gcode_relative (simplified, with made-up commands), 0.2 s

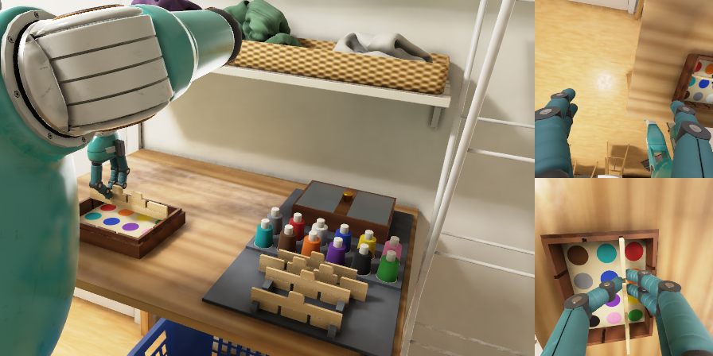R 456 59 70, 11 2 -99, 99 -9 11, 0, tips 0 -8 144, 12 8 146, -12 8 146. L 442 327 209, 0 0 -100, 0 -100 0, 126, tips 0 75 145, 12 -74 147, -12 -74 147. Base. Camera -318 -494 498, 90 22 -38, 27 -96 8

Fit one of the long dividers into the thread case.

T1 G91 G1 X4.0 Y-0.8 Z-1.0
